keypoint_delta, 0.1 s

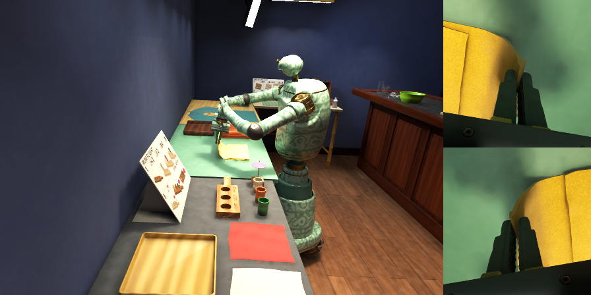R 9 581 1975, -15 99 0, 99 15 -3, 6. L 0 582 1748, -14 99 1, -99 -14 0, 4. Base. Camera 691, 1 33 94, 100 -4 0

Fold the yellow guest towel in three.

R529493498484496502493500502 L530492500494498499485498499 B500500500
